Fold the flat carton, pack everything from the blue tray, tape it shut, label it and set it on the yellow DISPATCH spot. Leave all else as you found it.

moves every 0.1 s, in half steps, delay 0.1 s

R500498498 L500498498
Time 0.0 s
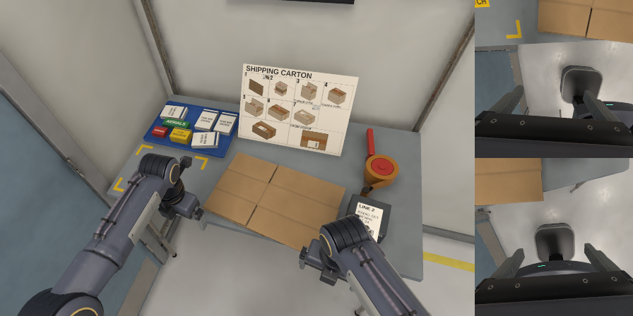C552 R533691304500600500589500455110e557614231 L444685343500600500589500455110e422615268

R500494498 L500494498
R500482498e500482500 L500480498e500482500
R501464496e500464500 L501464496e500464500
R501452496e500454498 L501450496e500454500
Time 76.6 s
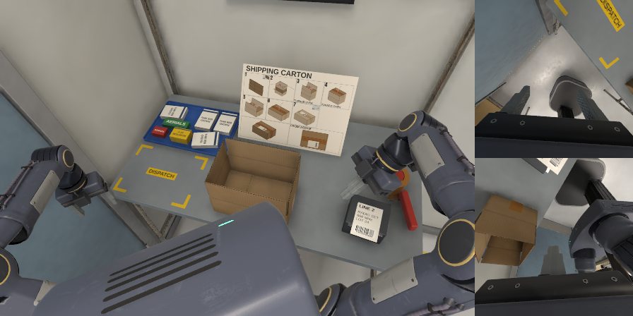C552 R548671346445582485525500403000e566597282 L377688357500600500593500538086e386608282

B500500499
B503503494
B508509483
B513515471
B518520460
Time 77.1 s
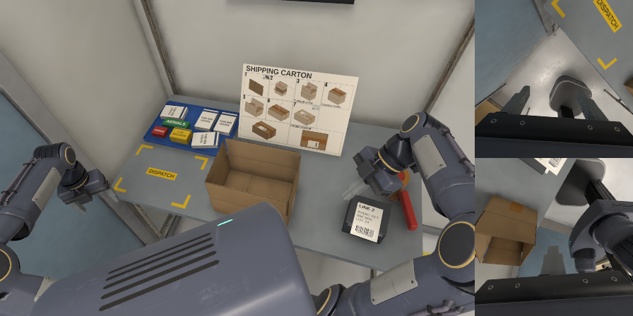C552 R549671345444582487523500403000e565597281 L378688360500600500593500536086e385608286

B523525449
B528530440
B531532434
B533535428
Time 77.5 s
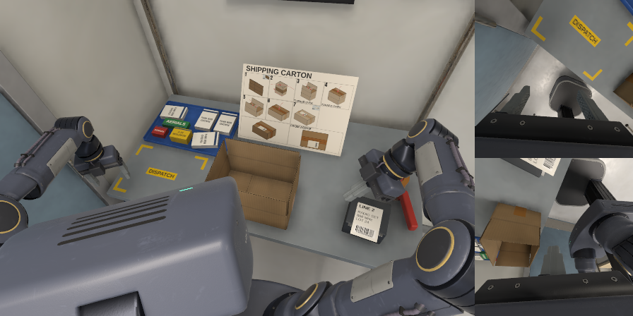C552 R550670345443582495508500400000e557597278 L383688384500600500598500522086e379608309

B535537424
B536537423
B536537423
B534535427
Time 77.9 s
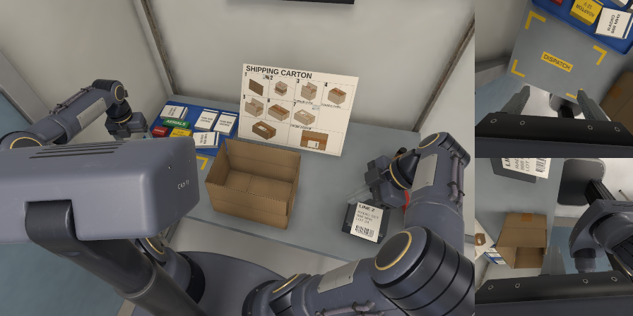C552 R551670343443582508485500401000e543597277 L398688420500600500600500499086e378608347

B533534429
B529531437
B525527446
B520522455
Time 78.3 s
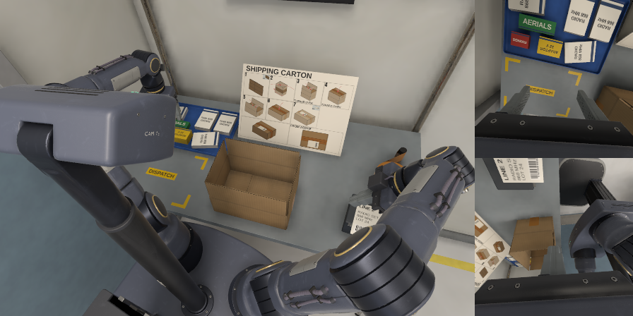C552 R552671342446582520465500406000e531597278 L418688449500600499598500478086e383608382

B515517465
B510511477
B505505490
hold
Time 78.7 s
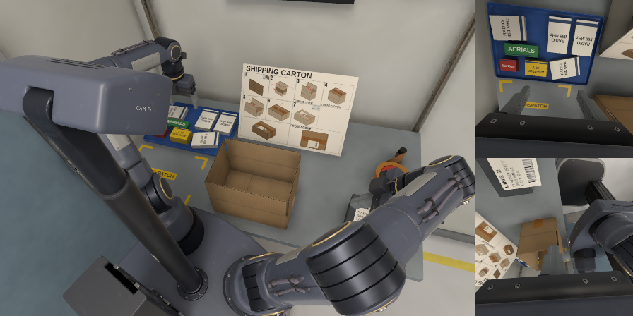C552 R553670340449582526455500411000e524597280 L431688461500600500595500468086e389608398

hold
hold
hold
L507524497500528500500
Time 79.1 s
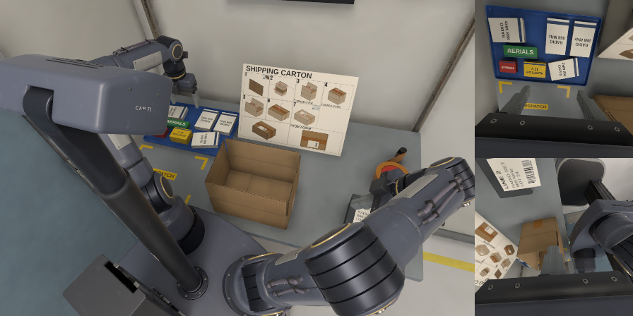C552 R553670340449582526455500411000e524597280 L432688461500600500594500467086e390608399

L513548495500558500500
L516558493500568500500
L518558494500568500497
L518558494500568500500
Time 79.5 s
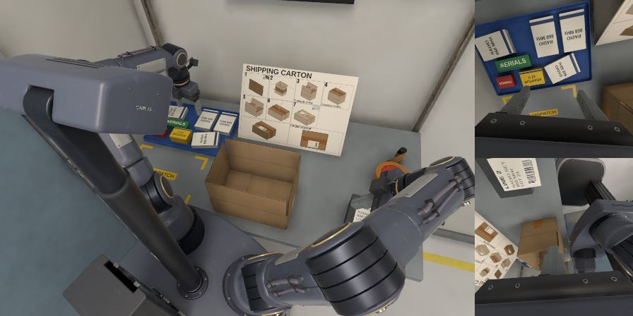C552 R553671340449582526455500411000e524597280 L434697461500600499578500438086e389611403

L518558494500570500500e488534534
L516556493502568498500e486536534
L516556493502568498500e490538535
L518558494500568500500
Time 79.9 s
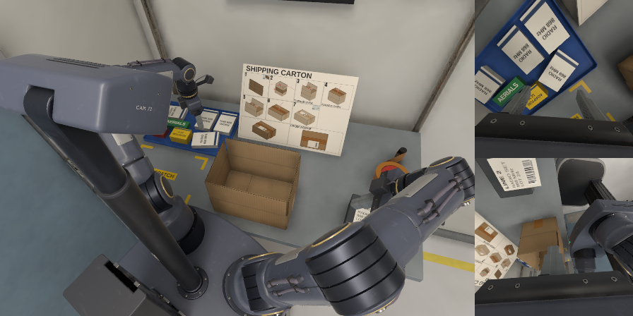C552 R553670340449582526455500411000e524597280 L438710460500600500537500407083e387618411

L516554493500564500500
L509532496500538500500
L503508497500512500500
hold
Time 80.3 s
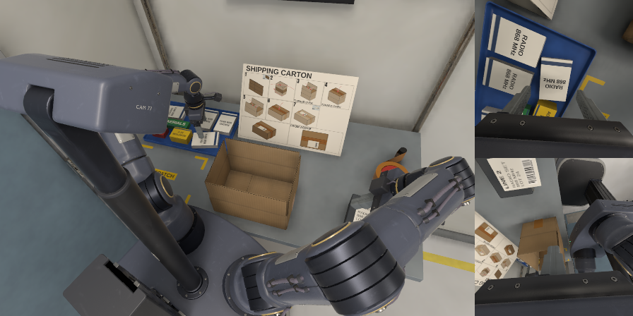C552 R553671340449582526455500411000e524597280 L442720459500600500494500400083e386625417

L498498498
L498504498502500500497
L498534498
L499562496
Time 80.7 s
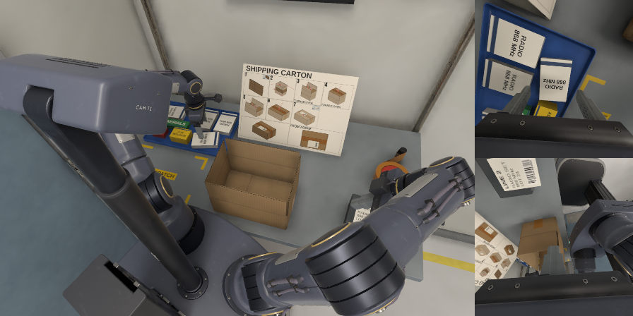C552 R553671340449582526455500411000e524597280 L442721459500600500494500400083e386625417

L499568496500500498500
L498560498e499538524
L498540498
L498524498500500500460
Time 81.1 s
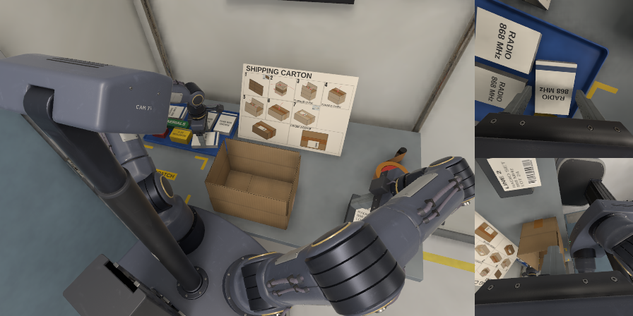C552 R553671340449582526455500411000e524597280 L442735458500600500494500400080e387632423

L498508498500500500460
L498504498500500500490
L498504498500500500490
L498496498500500500490
L501456496500496500500
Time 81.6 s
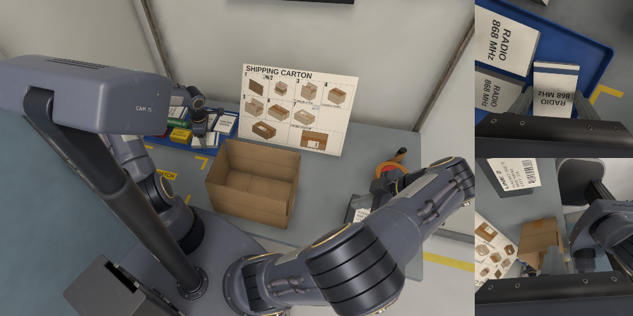C552 R553671340449582526455500411000e524597280 L441737458500600500494500400071e387634424

L504408491500490500500
L516382473500470500500
L528378455500448500500e513424441
L535384444500436500500e518428438
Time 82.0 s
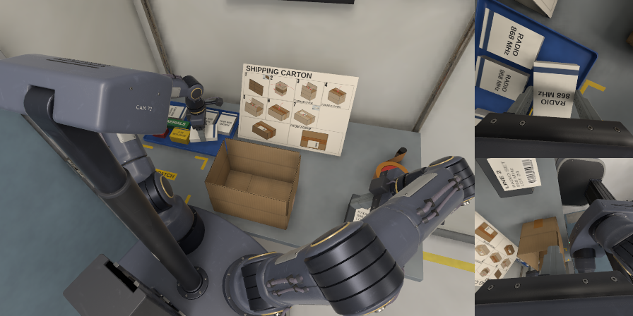C552 R553670340449582526455500411000e524597280 L443721456500600500505500400071e387624416

L538384441498430500500e523432433
L540384439498430500500e524438429
L542392438500432500500e522450435
L559412425500440500500
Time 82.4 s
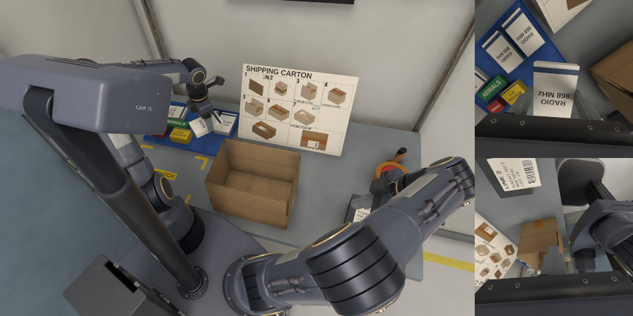C552 R553671340449582526455500411000e524597280 L451697444500600500552500415071e392609401

L576440414498450500500
L590470409498462500500
L594492408498472500500
L597500405500478498500
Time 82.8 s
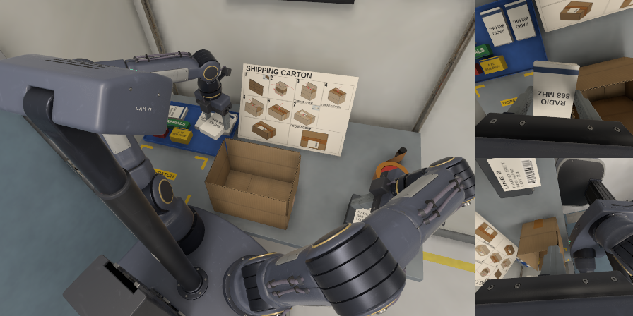C552 R553671340449582526455500411000e524597280 L466683427499600501580501440071e398603396

L596502406500478498500e564514545
L594502406498478498500e576518543
L594502406498478498500e591516534
L594502408500480498500e600514522
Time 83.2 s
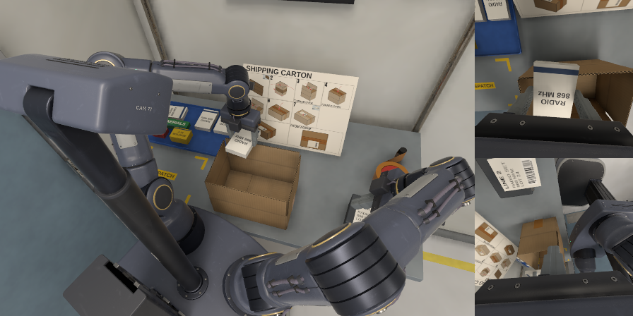C552 R553671340449582526455500411000e524597280 L488684406500600500589501455071e412606405

L588500415500480498500e600514510
L553500446e564510500
L519500480
L498498500
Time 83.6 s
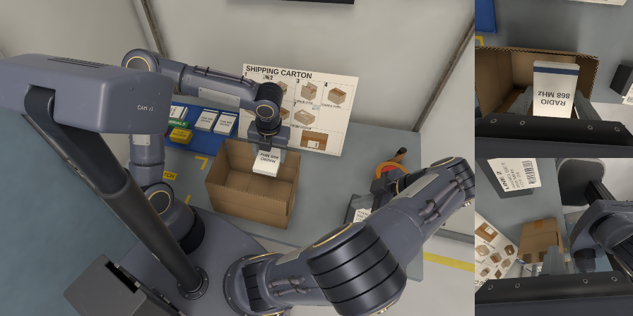C552 R554671340449582526455500411000e524597280 L505684389499600501594501467071e431609408

hold
hold
hold
L498498502
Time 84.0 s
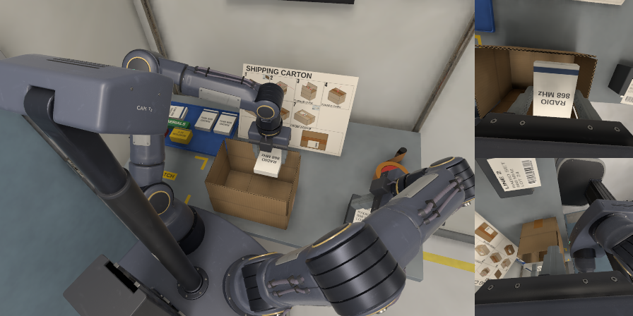C552 R553671340449582526455500411000e524597280 L505684389500600500594500467071e431609408

L497498503500498500500
hold
L498500500500500500500
hold
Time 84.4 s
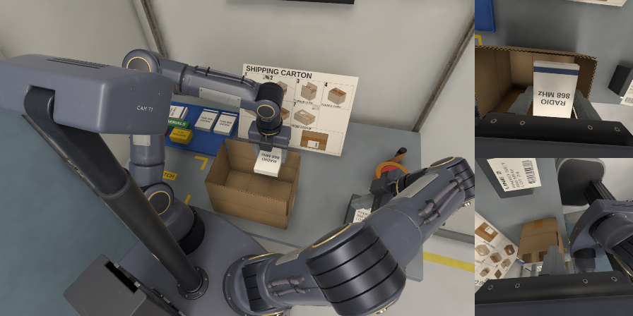C552 R553671340449582526455500411000e524597280 L505684390500600500595500468071e431609408

hold
L498544500
L500590500
L500612500e539534529
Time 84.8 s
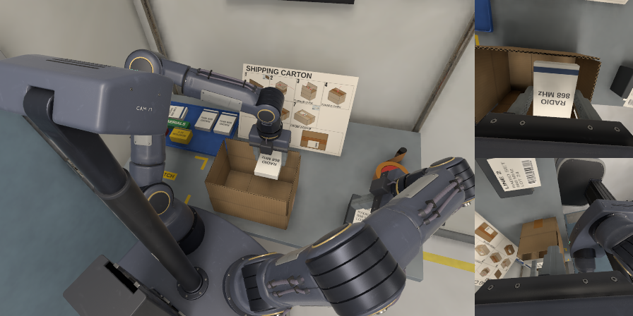C552 R553671340449582526455500411000e524597280 L505691390500600500595500468071e432610408

L498612500e541538529
L496612499e543540528
L498608498e548542525
L498610500e553548522
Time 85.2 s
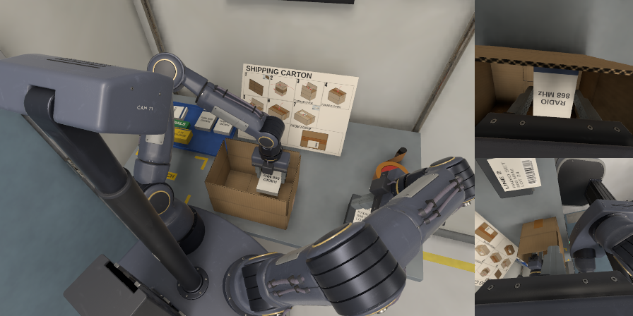C552 R553671340449582526455500411000e524597280 L506716390500600500595500468071e441618414

L498606500e551550517
L498576500e536538512
L496540499500500500514
L496514499500498500512
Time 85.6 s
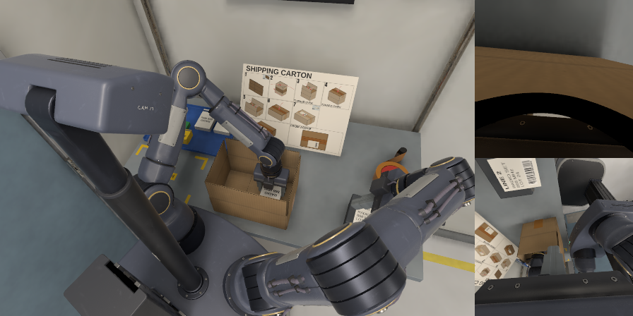C552 R553671340449582526455500411000e524597280 L506736390500600500595500468071e451628418

hold
L498504500
hold
L498498500
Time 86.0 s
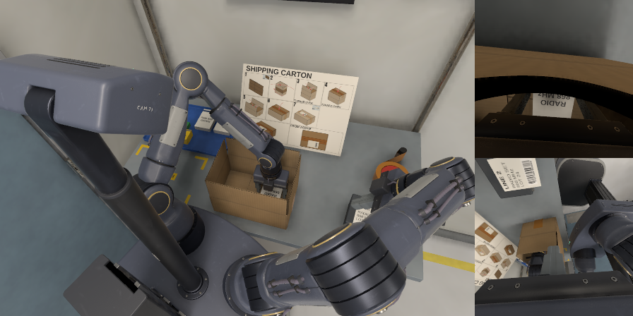C552 R553671340449582526455500411000e524597280 L506737390500600500595500468083e452629419

hold
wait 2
L498444500
L498390500
L496372499e439446480
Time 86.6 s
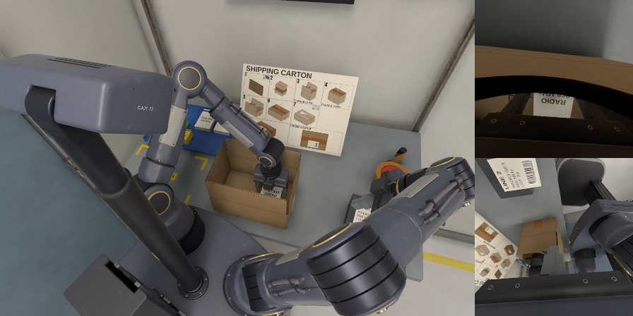C552 R554671340449582526455500411000e524597280 L506732390500600500595500468083e450626418

L496376499e443454479
L498374500e448456474
L498374500e453462473
L485376513e444464473
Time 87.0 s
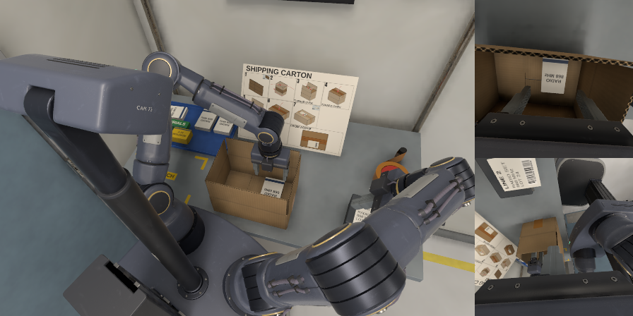C552 R553671340449582526455500411000e524597280 L505705390500600500595500468083e437615412

L468394534e437470478
L445428562e424476483
L426466584e417484486
L415490596e418490484
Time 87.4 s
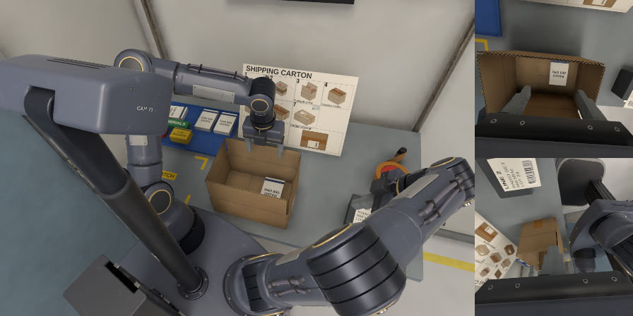C552 R553671340449582526455500411000e524597280 L499683397500600500595500468083e423608407

L415498596e426492482
L417502597e437494480
L417502597e449496483
L417504598502502500500
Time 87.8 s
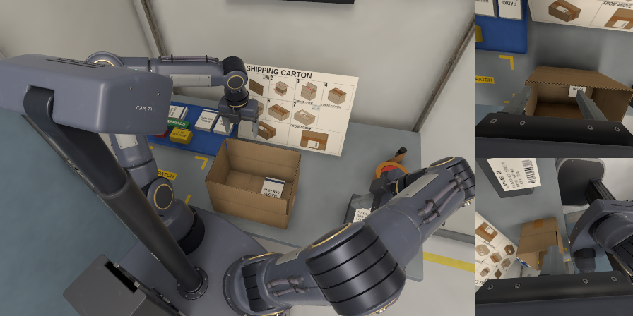C552 R553670340449582526455500411000e524597280 L482682418500600500595500468083e407606403

L419510599
L426522596
L431536600
L437552599e486534544
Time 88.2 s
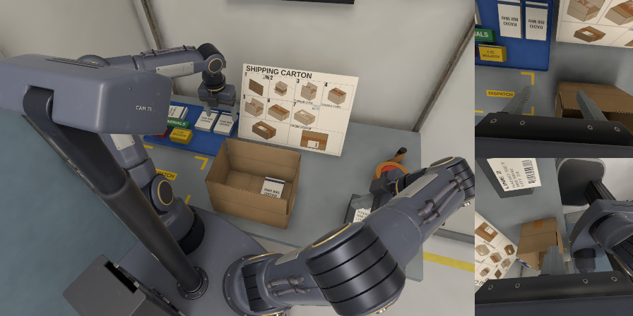C552 R553671340449582526455500411000e524597280 L465685440501600500594500467083e399606402

L446564595e488544555
L454570590
L457572591
L458574589
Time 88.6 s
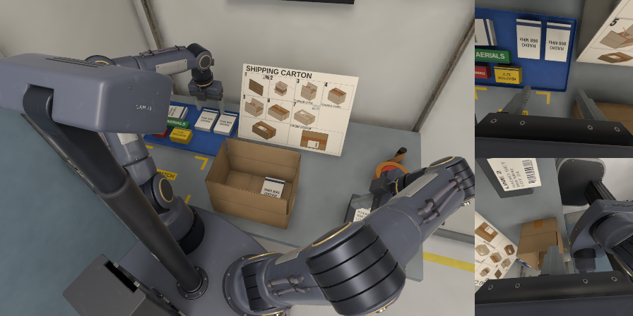C552 R553671340449582526455500411000e524597280 L453698461500600500595500467083e397615412

L458576589
L460576589
L461570584e503576552
L476544552
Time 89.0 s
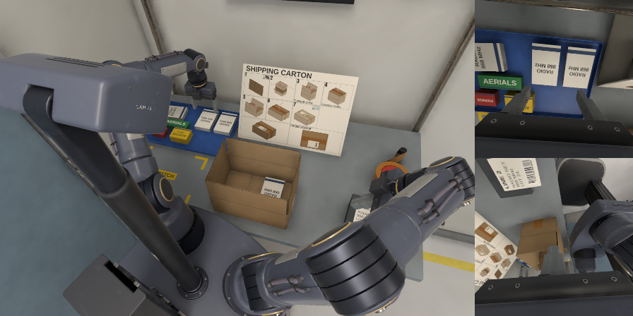C552 R553671340449582526455500411000e524597280 L444715481500600500595500467083e397629424

hold
L502496498502502500500
hold
hold
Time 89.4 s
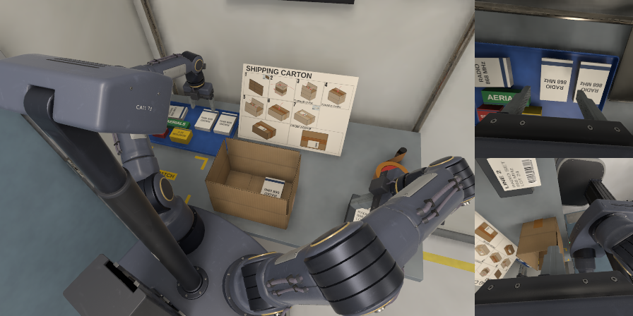C552 R553670340449582526455500411000e524597280 L440720488500600500594500467083e397635428

hold
hold
L503498497
hold
hold
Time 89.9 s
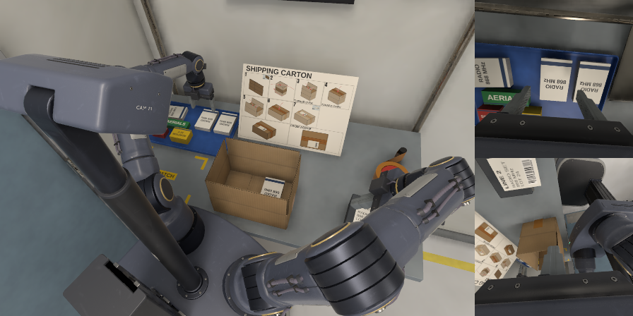C552 R553670340449582526455500411000e524597280 L441720488500600500594500467083e397635428

L500498498
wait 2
L500534498
L500566498
L500572500
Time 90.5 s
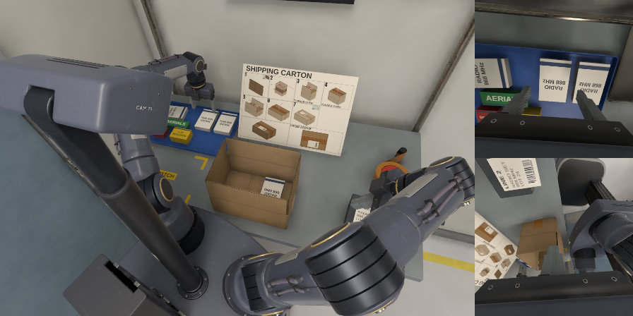C552 R553670340449582526455500411000e524597280 L441723488500600500594500467083e397636429

L500558500
L498540498
L498522498500500500460
L500508498500500500460
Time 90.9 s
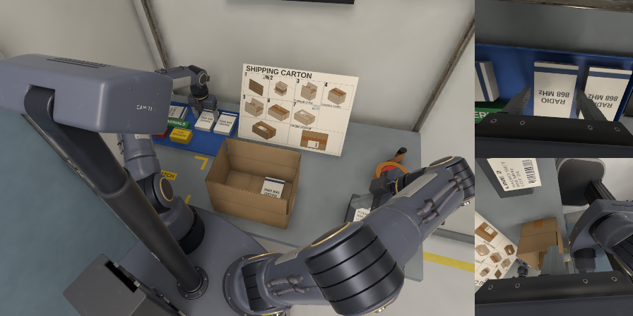C552 R553671340449582526455500411000e524597280 L441736488500600500594500467083e398642432

L500502498500500500460
hold
hold
L498498498500500500460
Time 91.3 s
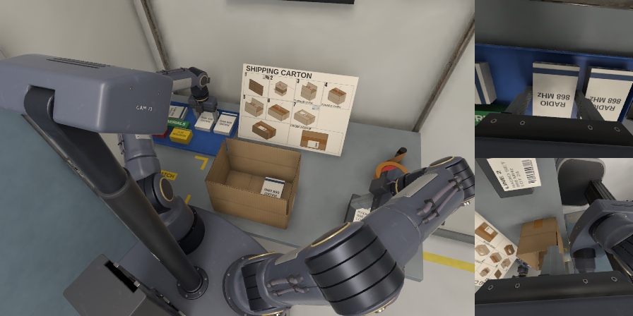C552 R553671340449582526455500411000e524597280 L441738488500600500594500467072e399643433

L498490498500500500490
L501450494500500500490
L505410485500500500490e491454476
L520394457
